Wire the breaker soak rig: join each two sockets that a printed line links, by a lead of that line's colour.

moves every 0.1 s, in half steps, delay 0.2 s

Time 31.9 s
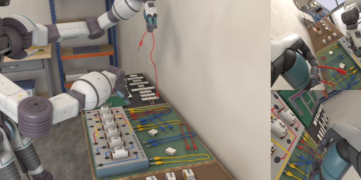C523 R485663604543589516480493598011t524535633i526580635m508554592e410618478 L519582656501600497475503597000t525451633i528435635m508444579e430587725

hold
hold
hold
hold
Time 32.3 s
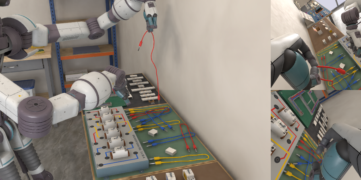C523 R485663604543589516480493598011t524535633i526580635m508554592e410618478 L519582656501600497475503597000t525451633i528435635m508444579e430587725

hold
hold
hold
hold
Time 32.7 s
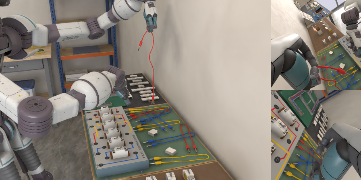C523 R485663604543589516480493598011t524535633i526580635m508554592e410618478 L519582656501600497475503597000t525451633i528435635m508444579e430587725

hold
hold
hold
hold
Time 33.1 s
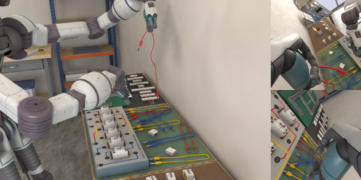C523 R485663604543589516480493598011t524535633i526580635m508554592e410618478 L519582656501600497475503597000t525451633i528435635m508444579e430587725

hold
hold
hold
hold
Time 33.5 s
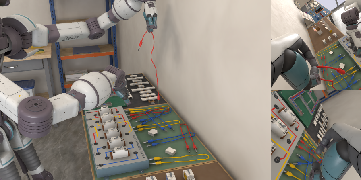C523 R485663604543589516480493598011t524535633i526580635m508554592e410618478 L519582656501600497475503597000t525451633i528435635m508444579e430587725

hold
hold
hold
hold
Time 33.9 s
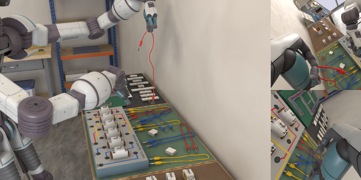C523 R485663604543589516480493598011t524535633i526580635m508554592e410618478 L519582656501600497475503597000t525451633i528435635m508444579e430587725

hold
hold
hold
hold
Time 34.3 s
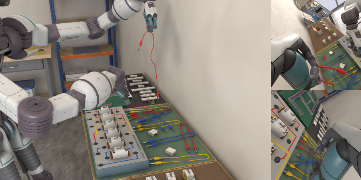C523 R485663604543589516480493598011t524535633i526580635m508554592e410618478 L519582656501600497475503597000t525451633i528435635m508444579e430587725

hold
hold
hold
hold
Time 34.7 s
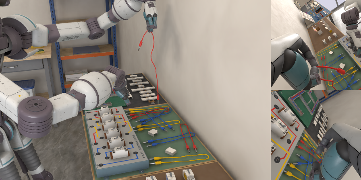C523 R485663604543589516480493598011t524535633i526580635m508554592e410618478 L519582656501600497475503597000t525451633i528435635m508444579e430587725

hold
hold
hold
hold
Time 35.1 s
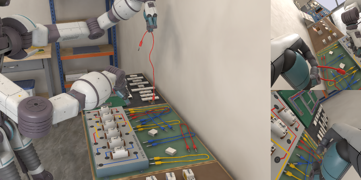C523 R485663604543589516480493598011t524535633i526580635m508554592e410618478 L519582656501600497475503597000t525451633i528435635m508444579e430587725

hold
hold
hold
L481506490
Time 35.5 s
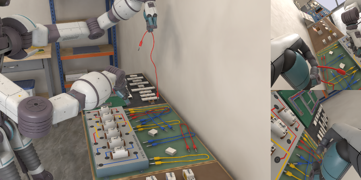C523 R485663604543589516480493598011t524535633i526580635m508554592e410618478 L519582656501600497475503597000t525451633i528435635m508444579e430587725

L464514481
L453516476
L451516477
L451518477
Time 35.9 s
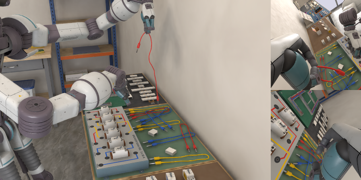C523 R485663604543589516480492598011t524535633i526580635m508554592e410618478 L512584653501600497475503597000t525451633i528435635m508444579e427589728

L451518475
L451518475
L453518474
L453518476
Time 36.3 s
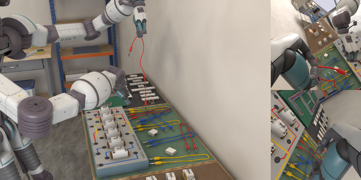C523 R485663604543589516480492598011t524535633i526580635m508554592e410618478 L502588648501600497475503597000t525451633i528435635m508444579e421591734

L451518477
L451518477
L455520476
L466532479
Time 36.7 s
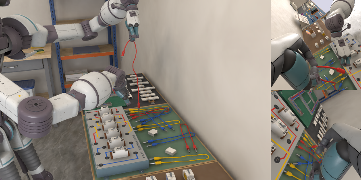C523 R485663604543589516480492598011t524535633i526580635m508554592e410618478 L491592642501600497475503597000t525451633i528435635m508444579e416592738

L481542486
L504546496e489506507
L525544506
L533538513
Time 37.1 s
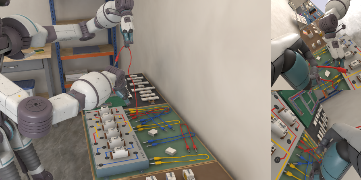C523 R485663604543589516480492598011t524535633i526580635m508554592e410618478 L487600639501600497475503597000t525451633i528435635m508444579e412594740

R502504504 L535532513
R512514523 L535524513
R524528544 L537522512
R532542561 L538520516
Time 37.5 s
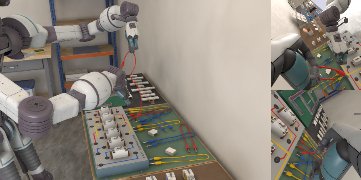C523 R486664606543589516480492598011t524535633i526580635m508554592e411618480 L494607642501600497475503597000t525451633i528435635m508444579e414596739

R539548568 L538518518
R541548572500500500500 L538514516
R539546572e530518579 L538512514
R539546570e526516580 L538512516
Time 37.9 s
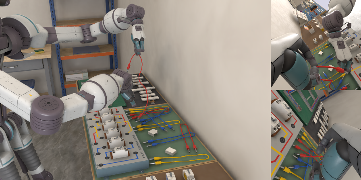C523 R495674620542589516479492598011t524535633i526580635m508554592e417624495 L503612645500600497475503597000t525451633i528435635m508444579e416598737

R539544566e520518580 L538514516
R532538557e515516571 L534512515
R524528544 L527510511
R512516523 L515506507
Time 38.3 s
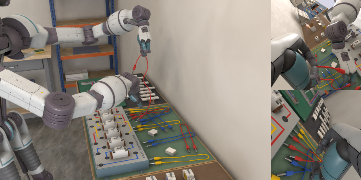C523 R503684634542589516479492598011t524535633i526580635m508554592e422627512 L511614649500600496475504597000t525451633i528435635m508444579e420600733

L504500500
hold
hold
hold
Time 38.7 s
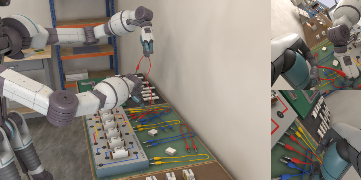C523 R505686637543589516479493598011t524535633i526580635m508554592e422628516 L513615649501600497475503597000t525451633i528435635m508444579e420600733

hold
R502502502 L502502502
L502500502
hold
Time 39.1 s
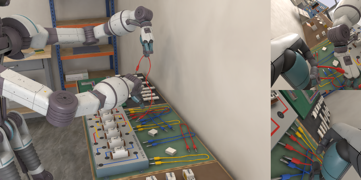C523 R505686637543589516480493598011t524535633i526580635m508554592e422628516 L513615649501600497475503597000t525451633i528435635m508444579e420600733

hold
hold
hold
hold
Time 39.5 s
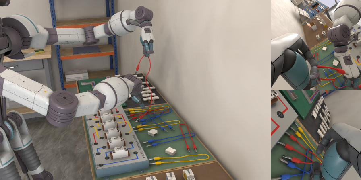C523 R505686637543589516480492598011t524535633i526580635m508554592e422628516 L513615649501600497475503597000t525451633i528435635m508444579e420600733

hold
hold
hold
hold
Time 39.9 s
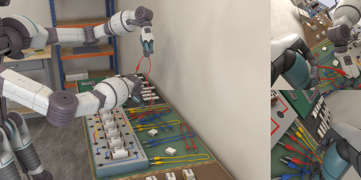C523 R505686637543589516480492598011t524535633i526580635m508554592e422629516 L513615650501600497475503597000t525451633i528435635m508444579e421600733

hold
hold
hold
hold
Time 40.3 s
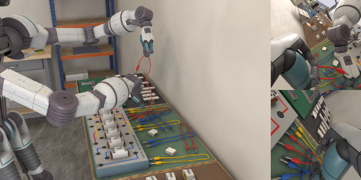C523 R505686637543589516480492598011t524535633i526580635m508554592e422629516 L513615649501600497475503597000t525451633i528435635m508444579e421600733

hold
hold
hold
L493488493
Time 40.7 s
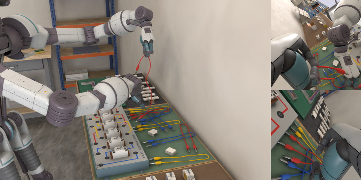C523 R505686637543589516480492598011t524535633i526580635m508554592e422629516 L513615649501600497475503597000t525451633i528435635m508444579e421600733

L487474487
L486468483
L486468483
L486470483e504486500
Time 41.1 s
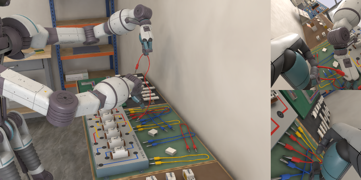C523 R505686637543589516480493598011t524535633i526580635m508554592e422628516 L511611647501600497475503597000t525451633i528435635m508444579e421599732

L488472485
L493482493
hold
hold
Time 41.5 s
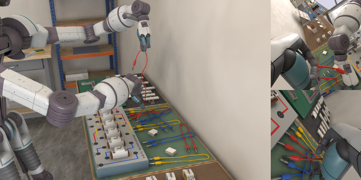C523 R505686637543589516480492598011t524535633i526580635m508554592e422629516 L509605644501600497475503597000t525451633i528435635m508444579e422597732

L500500500
hold
hold
hold
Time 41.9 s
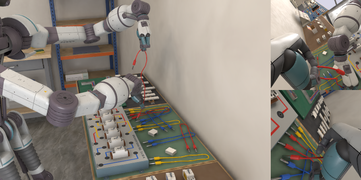C523 R505686637543589516480492598011t524535633i526580635m508554592e422629516 L509605644501600497475503597000t525451633i528435635m508444579e422597732

R492516501
R482532502498500498500
R474548501498498498500 L500502500
R474550501498498496500
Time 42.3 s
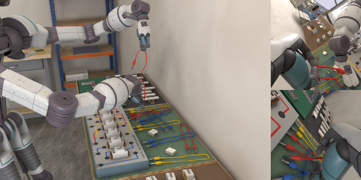C523 R503690637543589515480493598011t524535633i526580635m508554592e422630516 L509605644501600497475503597000t525451633i528435635m508444579e422597732

R482554504498498496500
R497548508
R511534509e500508522
R519520506
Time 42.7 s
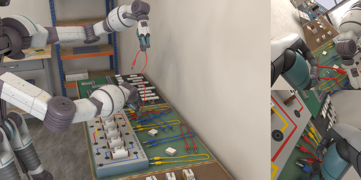C523 R500701638545588515478495597011t524535633i526580635m508554592e419636517 L508605644501600497475503597000t525451633i528435635m508444579e422597732

R514508503
hold
hold
R500498500
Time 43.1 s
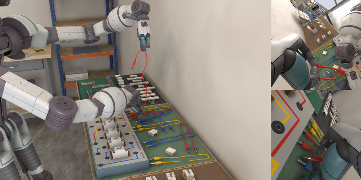C523 R502704639545588515478495597011t524535633i526580635m508554592e419636520 L509606644501600497475503597000t525451633i528435635m508444579e422597732

hold
hold
hold
hold
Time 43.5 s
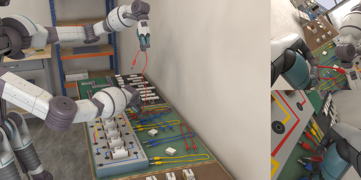C523 R502703639545588515478495597011t524535633i526580635m508554592e419636520 L508605644501600497475503597000t525451633i528435635m508444579e422597732

hold
hold
R504498498t500502500i500498500
R508496497t500506500i500495500
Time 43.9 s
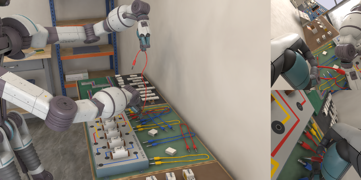C523 R502703639545588515478495597011t524535633i526580635m508554592e419636520 L508605644501600497475503597000t525451633i528435635m508444579e422597732

hold
Rt500504500i501495500
Rt500502500i501495500
Ri501495500
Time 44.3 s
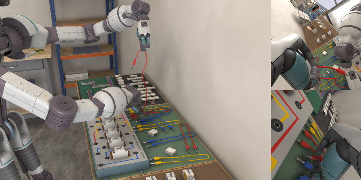C523 R503703638545588515478495597004t524541633i526576635m508554592e420636520 L509605644501600497475503597000t525451633i528435635m508444579e422597732

Rt500502500i500495500
Rt500502498i500497498
Rt501511494i502490494m500500497
Rt503519490i504483489m500500496
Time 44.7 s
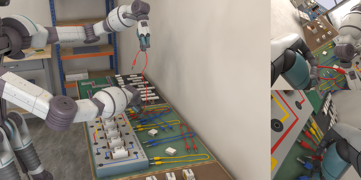C523 R503703638545588515478495597001t524541634i527571636m508554592e420636520 L508605644501600497475503597000t525451633i528435635m508444579e422597732

Rt503522488i504479487
Ri504480488m500500496
Rm500500496
Rm500500496
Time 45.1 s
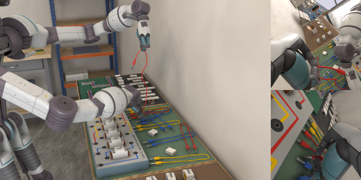C523 R503703638545588515478495597000t524543632i528570635m508554588e420636520 L509605644501600497475503597000t525451633i528435635m508444579e422597732

Rm500500496
hold
Rm500500496
hold
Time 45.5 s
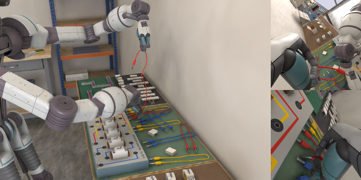C523 R503703638545588515478495597000t524543633i528570635m508554583e420636520 L509605644501600497475503597000t525451633i528435635m508444579e422597732

hold
R500498500m500501498
hold
hold
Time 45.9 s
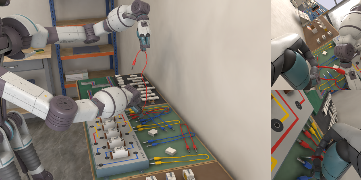C523 R503703638545588515478495597000t524543633i528570635m508554580e420636520 L509605644501600497475503597000t525451633i528435635m508444579e422597732

hold
R500476500 L495504494
R498448496500500498500 L491508487
R486428477503500488500 L488512481
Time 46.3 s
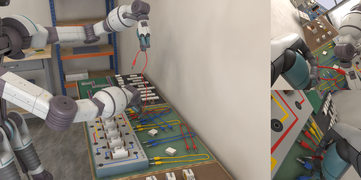C523 R503701639545588515478495597000t524543633i528570635m508555579e420635519 L508606644501600497475503597000t525451633i528435635m508444579e422597732

R470430457506500477500 L483516476
R457448436509500471500 L479518468
R450464425513500467500 L476516462
R446480421513500465500 L476520460
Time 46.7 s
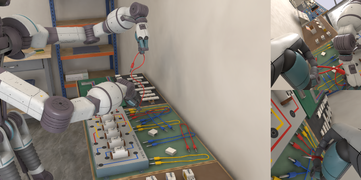C523 R498686631557580517477495597000t524543633i528570635m508555579e416632502 L505609639501600497475503597000t525451633i528435635m508444579e421598732

R444486423511500465500 L474522460
R444488419511500467500 L474520464
R444494417509500471500 L477518466
R457514436506500481500 L479518466
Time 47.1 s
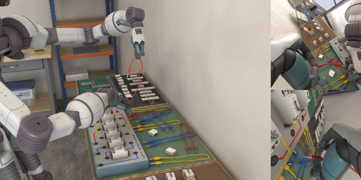C523 R486681614576561523476493597000t524543633i528570635m508555579e398641479 L499614630501600497475503597000t525451633i528435635m508444579e421601732

R476532462503500492500 L481518470
R493528487 L490512485
R500514498
hold
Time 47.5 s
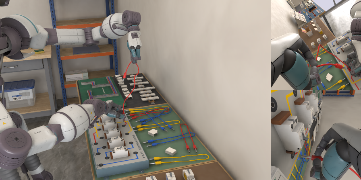C523 R479685604581554525475492597000t524543633i528570635m508555579e386645471 L495617624501600497475503597000t525451633i528435635m508444579e422602731

hold
hold
hold
L500498498
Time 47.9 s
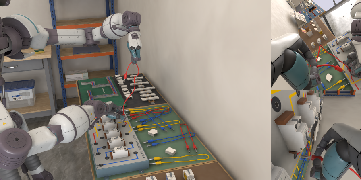C523 R480685604581554525475492597000t524543633i528570635m508555579e386645471 L495617625501600497475504597000t525451633i528435635m508444579e421602731

L500498498
hold
hold
L498500498
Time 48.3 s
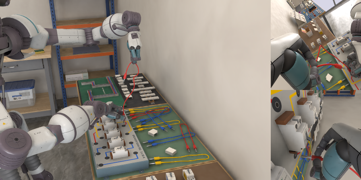C523 R480685604581554525475492597000t524543633i528570635m508555579e386645471 L495617624501600497475503597000t525451633i528435635m508444579e422602731

hold
L500500500
hold
R500502500
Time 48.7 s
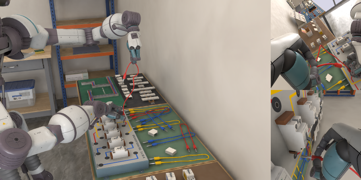C523 R480685604581554525475492597000t524543633i528570635m508555579e386645471 L495617624501600497475503597000t525451633i528435635m508444579e422602731

R498506500
R498510500
R498512500
R498512500
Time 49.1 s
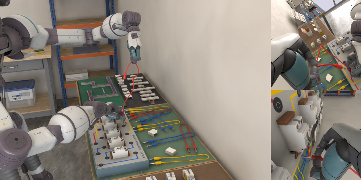C523 R479687604581554525475492597000t524543633i528570635m508555579e386646471 L495617624501600497475504597000t525451633i528435635m508444579e422602731

R498512500
R500510500
R500510500
R500512500
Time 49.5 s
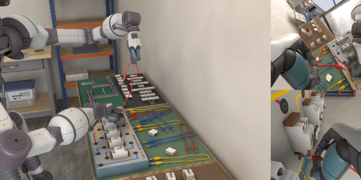C523 R479689604581554525475492597000t524543633i528570635m508555579e385647471 L495617624501600497475504597000t525451633i528435635m508444579e422602731

R500512500
R500510500
R500508500
hold
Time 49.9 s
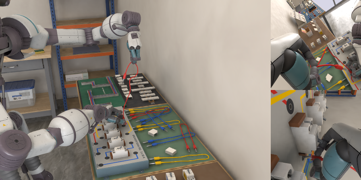C523 R479691604581554525475492597000t524543633i528570635m508555579e385647472 L495617624501600497475503597000t525451633i528435635m508444579e422602731

hold
hold
R500506502498514504500e472548523
R500510502499530510500
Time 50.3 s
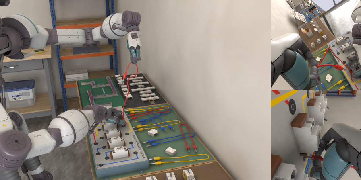C523 R479692604581554525475492597000t524543633i528570635m508555579e385648472 L495617624501600497475503597000t525451633i528435635m508444579e422602731

R500510502499536514500
R500510500498534518500
R502508500498524518500
R502508500500510516500
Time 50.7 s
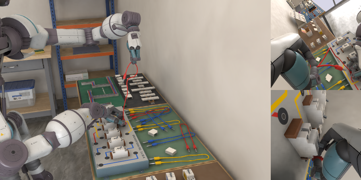C523 R479694604578562507497492600000t523544632i528570635m508555579e376665482 L495617624501600497475504597000t525451633i528435635m508444579e422602731

R500514500
R500524498
R500534500
R502536500498500502500t505521489i504479486m500501499
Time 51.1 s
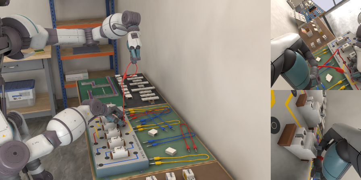C523 R479695604574567504502492600000t522544632i528571635m508555579e376666484 L495617624501600497475503597000t525451633i528435635m508444579e422602731

R502530500
R502526500
R502526500
hold
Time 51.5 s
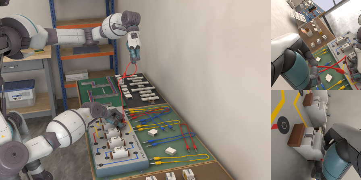C523 R479698604574567504502492600000t521544632i527571635m508556578e375666485 L495616624501600497475503597000t525451633i528435635m508444579e422602731

R504516500
R504510500
R504508500
hold
